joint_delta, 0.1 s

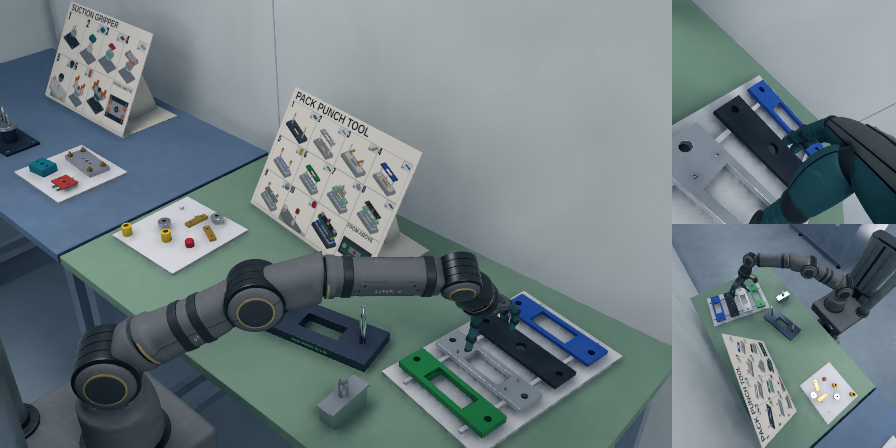R joints 40 56 -2 39 24 54 -39, 584 -361 95, 0 0 -100, 98 -18 0, 81, tips 13 -10 103, 20 89 104, 5 90 105. Torso joints 496. Base. Camera -328 -859 1013, 60 57 -56, 69 -73 -1

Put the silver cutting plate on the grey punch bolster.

R508506509524506475476499t500504501i500493501m500495500 B500500500
